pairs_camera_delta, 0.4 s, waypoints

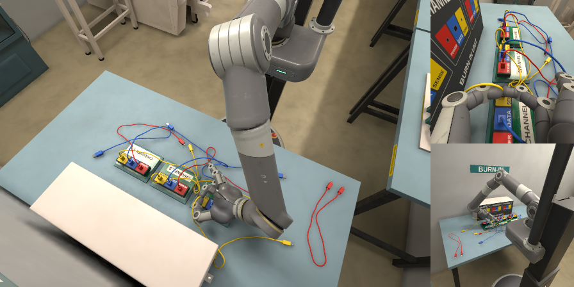R -55 178 773, -70 -1 71, 47 -77 44, 0, tips 0 -11 155, 30 111 168, 0 8 158, -30 112 167. Base. Camera 839, 1 -49 -87

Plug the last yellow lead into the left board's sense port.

position x=+0 y=+1 z=+0 rotation rx=+0.6 ry=-0.3 rz=+0.4 grip=+12 thumb thumb_x=+0 thumb_y=-11 thumb_z=+3 index index_x=+0 index_y=+12 index_z=-9 middle middle_x=+0 middle_y=+11 middle_z=+2 ring ring_x=+0 ring_y=+12 ring_z=-9
